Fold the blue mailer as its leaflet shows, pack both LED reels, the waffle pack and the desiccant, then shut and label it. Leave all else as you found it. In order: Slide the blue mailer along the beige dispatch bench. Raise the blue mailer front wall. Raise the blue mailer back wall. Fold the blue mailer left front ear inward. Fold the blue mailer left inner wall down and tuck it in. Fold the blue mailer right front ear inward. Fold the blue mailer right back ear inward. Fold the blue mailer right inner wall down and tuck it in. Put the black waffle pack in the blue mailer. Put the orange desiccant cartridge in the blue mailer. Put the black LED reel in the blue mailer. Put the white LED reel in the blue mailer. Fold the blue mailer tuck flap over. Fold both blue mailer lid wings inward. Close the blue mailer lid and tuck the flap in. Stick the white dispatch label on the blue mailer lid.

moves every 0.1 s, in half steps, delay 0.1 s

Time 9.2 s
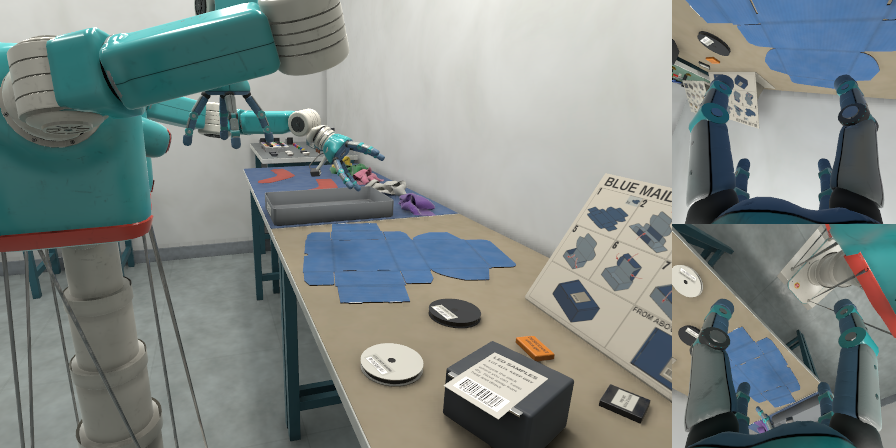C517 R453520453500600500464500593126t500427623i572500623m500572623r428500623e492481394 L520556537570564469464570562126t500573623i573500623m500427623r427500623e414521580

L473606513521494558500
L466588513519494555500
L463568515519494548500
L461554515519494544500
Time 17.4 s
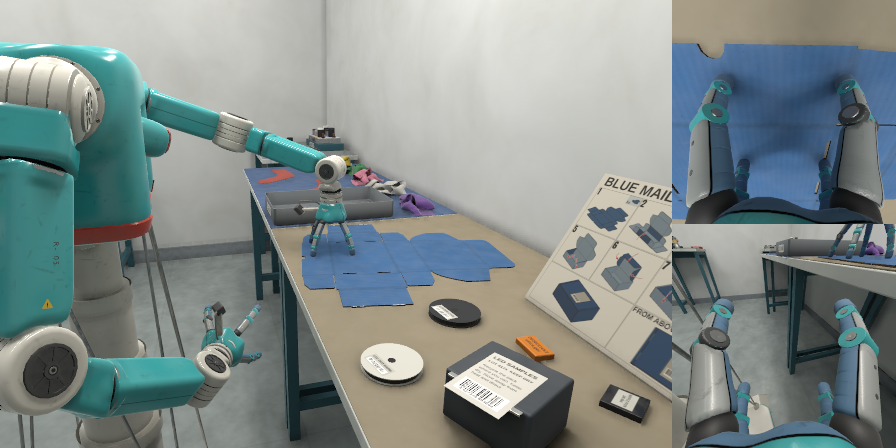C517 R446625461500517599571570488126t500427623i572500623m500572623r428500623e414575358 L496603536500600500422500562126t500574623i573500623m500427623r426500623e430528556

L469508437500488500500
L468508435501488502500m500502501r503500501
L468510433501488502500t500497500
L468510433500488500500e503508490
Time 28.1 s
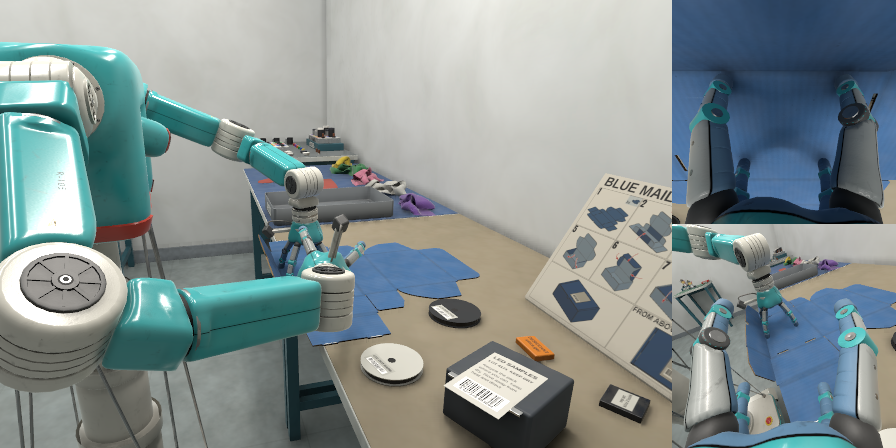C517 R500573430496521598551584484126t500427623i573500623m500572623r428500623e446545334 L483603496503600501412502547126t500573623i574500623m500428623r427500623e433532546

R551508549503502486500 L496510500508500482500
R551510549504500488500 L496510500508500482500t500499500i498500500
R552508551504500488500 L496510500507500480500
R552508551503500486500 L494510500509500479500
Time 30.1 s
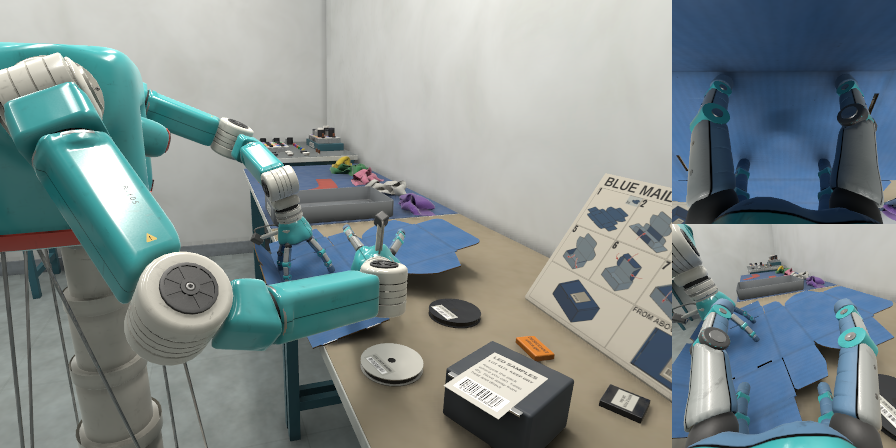C517 R519576448500516599565575488126t500427623i573500623m500572623r428500623e460554355 L483601496524597506414518548126t500573623i573500623m500427623r427500623e431531551

R516532507500500504500
R522548513500498506500 Lt500495502i495500502
R521554520498498507500
R507534540500496504500 Lr502500501
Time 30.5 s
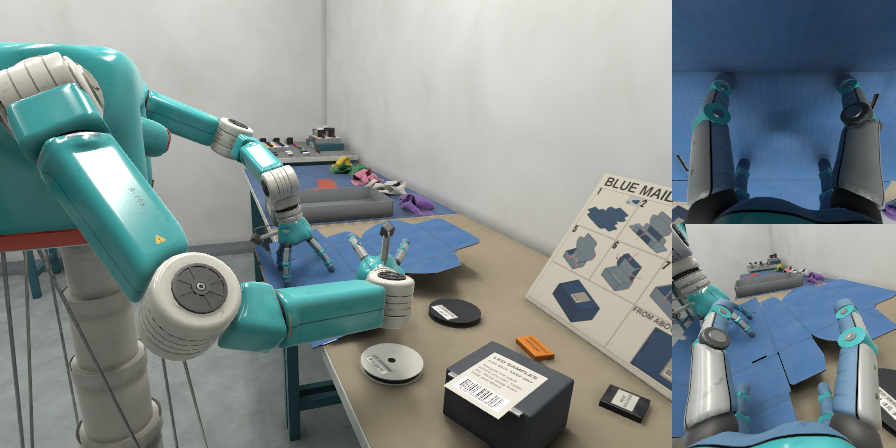C517 R522584450499516599562577488126t500427623i573500623m500572623r428500623e463557364 L483601496524597506414518548126t500573622i573500623m500427623r427500623e431531551

R491504553500494500500e517502532
R483470539500492500500
R482442515500492500500 Lt500494503i495500501
R482434509500490500500
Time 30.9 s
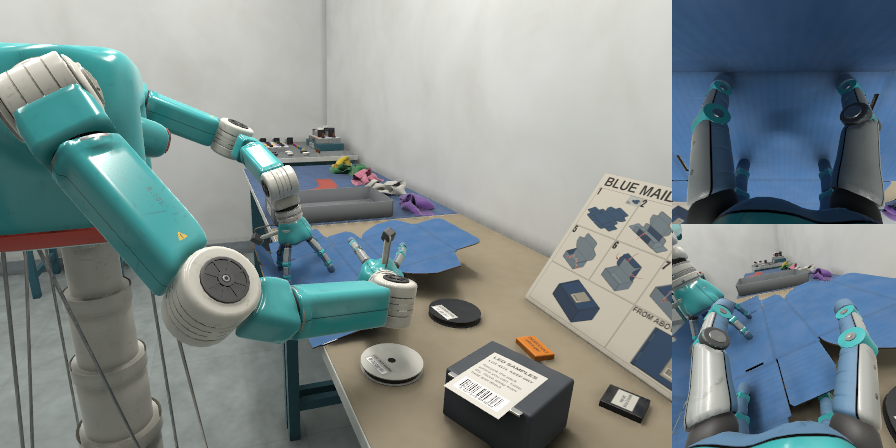C517 R520583458494517598562578491126t500427623i573500623m500573623r428500623e466556366 L483601496524597506414518548126t500573623i573500623m500427623r427500623e431532551

R479434519502488499500 Lm500501500
R477442535503486501500 Li495500502r503500502
R479454545503484501500m500498501
R483474545503486501500m500497501 Lt500494502
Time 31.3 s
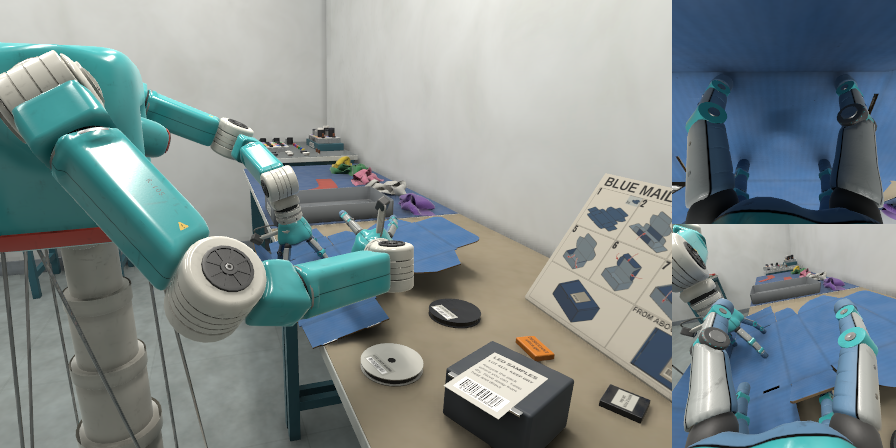C517 R515570463485516598562578497126t500427623i573500623m500575622r428500623e469552366 L482601496524597507414518548126t500573623i573500623m500427623r427500623e431531551

R491494531502490499500m500496502
R504512494 L501516504503500497500m500501501
R517526461500500500500m500496502 Lr503500501
R521540460m500497501 Lm500502501
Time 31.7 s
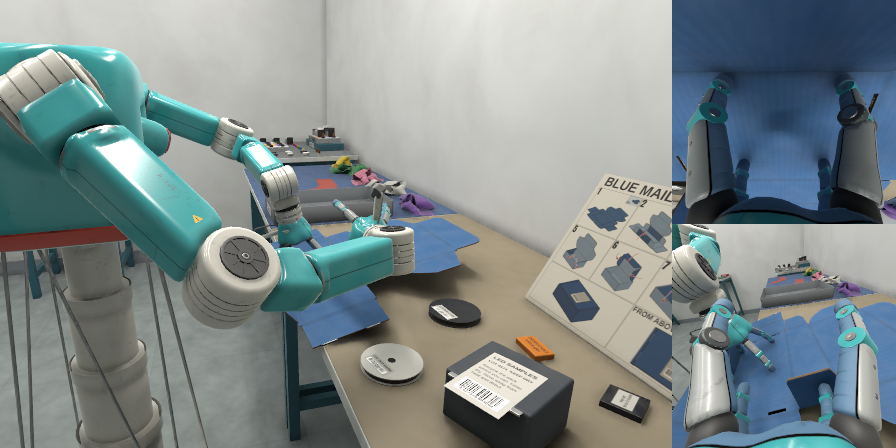C517 R514570466479515597563578502126t500427623i573500623m500573623r428500623e470553369 L482601496524597507414518548126t500573623i573500623m500427623r427500624e431531551

R517548483 Li494500503
R510550513m500500499
R502546538503500501500m500502499
R496542555506500500500 Lt500494502
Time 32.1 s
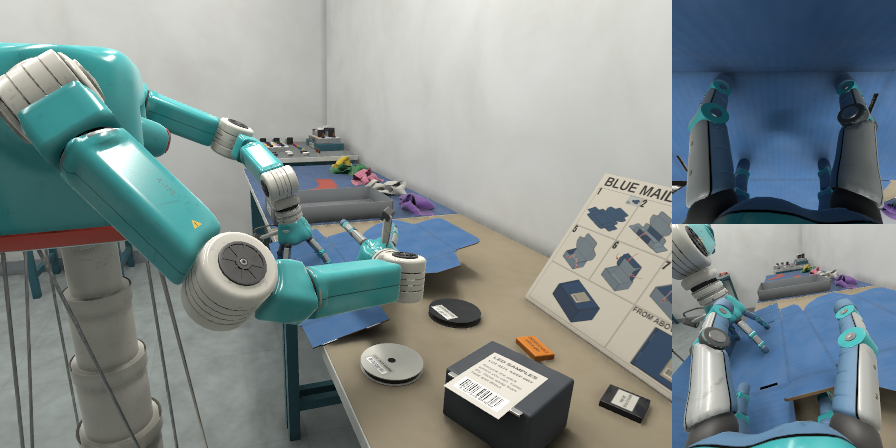C517 R517580465479514597562578502126t500427623i573500623m500571624r428500623e470556376 L482601496524597506414518548126t500573623i573500623m500427623r427500624e431531551

R493532559506498498500e504508561 L501516504504500499500r503500500
R496516538504498494500 L504520505499498509500e504502488
R501504513503500492500 L506522504497498520500
R500500500503500490500 L506522504496500523500t500494502
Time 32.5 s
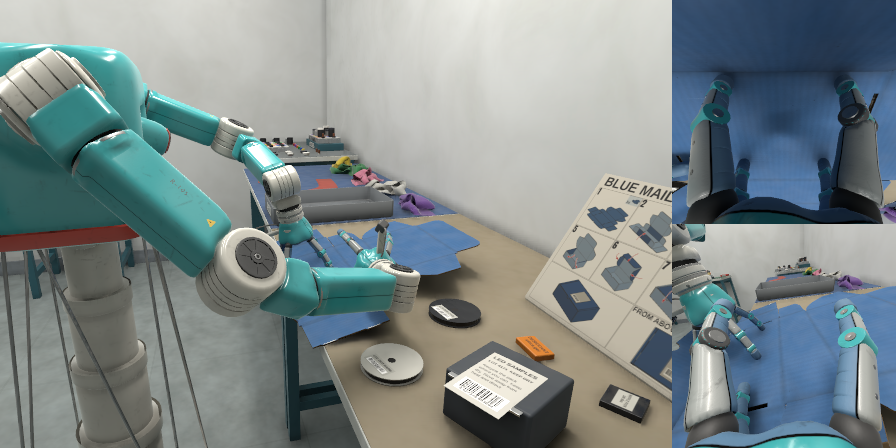C517 R516586474479511597564576505126t500427623i573500623m500574623r428500623e470557385 L483601496518598505413513548126t500573623i573500623m500427623r428500623e432531549

R497498499503500490500 L503522503495500521500r502500501
R493496498504500488500m500496502 L503522503497500520500i494500502
R488496496505500485500m500493504 L501522504496500519500m500503502
R476490494507500480500m500489505
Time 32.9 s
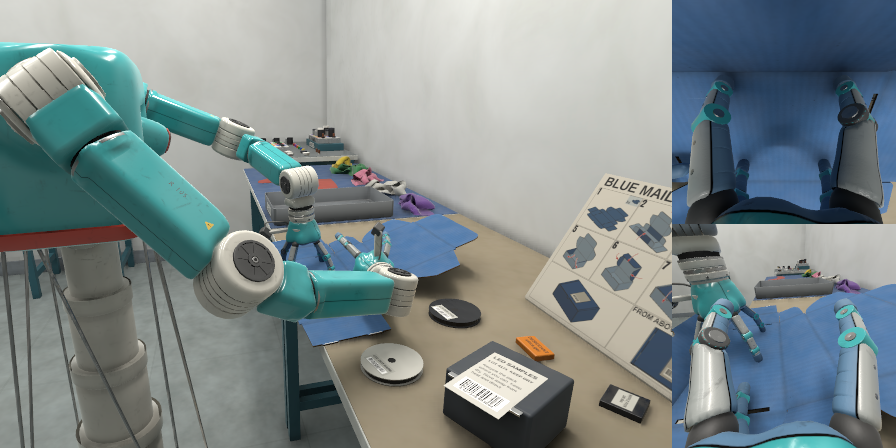C517 R515587473480511597570572507126t500427623i573500623m500581619r428500623e468559383 L483602496503600500412502548126t500571624i572500624m500426623r427500623e433531546

R467488493507500474500m500486506 L499518503500500506500
R462492491507500474500m500483508 Lt500496501
R462500491508500476500m500482508 Lm500503501r503500502
R471510498505504481500m500481508 Lt500496501
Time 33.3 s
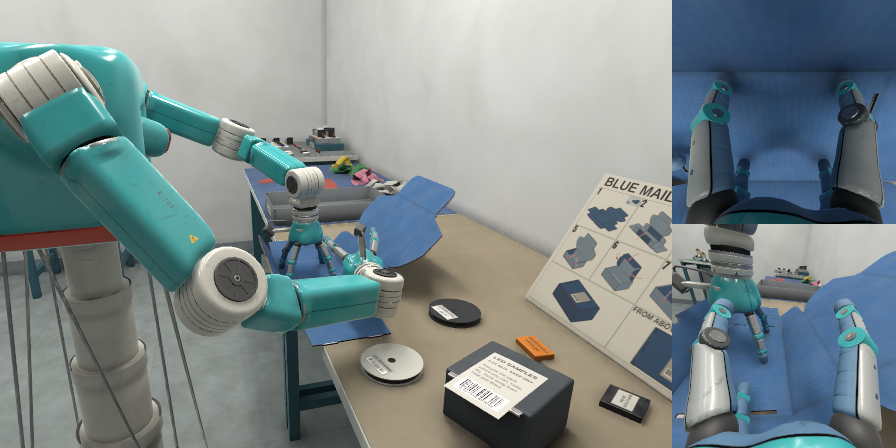C517 R509586471482509598581558509126t500427623i573500623m500580619r428500623e462563377 L483603496500600499412500548126t500572623i572500623m500427623r427500623e433531545

R477518507503508486500m500481508 Li495500501
R481522512501510491500m500481507
R481522512502510493500m500480507
R482518509m500479507 Lt500497501i495500502m500504501
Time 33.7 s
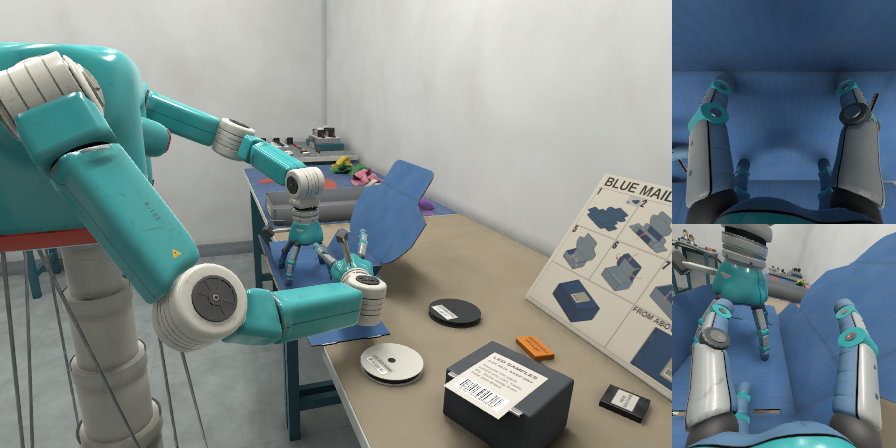C517 R507588472491508599588548504126t500427623i573500623m500577621r431500625e457566375 L483603496500600500412500548126t500572623i573500623m500427623r427500623e433531545

R486514508500500500500r493500498 Lr502500501
Rm500480507r490500497
Rm500480507r488500496
R486512508m500479507r487500495 Lt500497502m500504502
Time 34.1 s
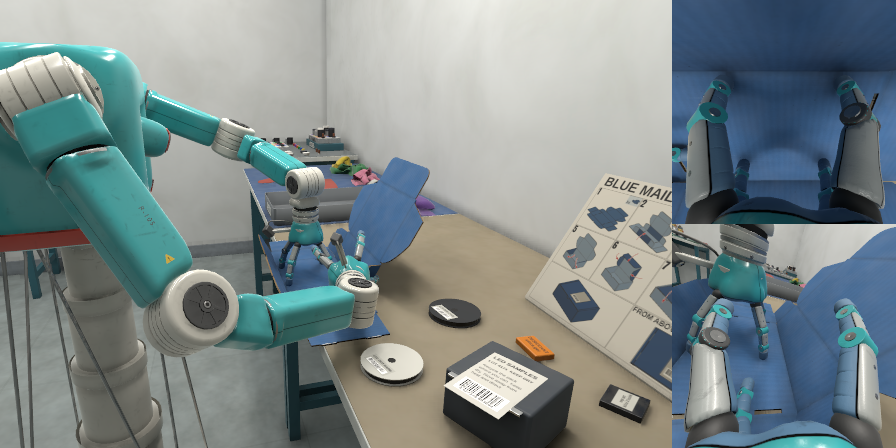C517 R507589472493508599589546503126t500427623i573500623m500575622r435500626e456567375 L483603496500600500412500548126t500572623i573500623m500427623r427500623e433531545

R478514504r485500493
R471518503r484500492
R473518502m500479506r481500491 Lt500497501
R478516504r478500490
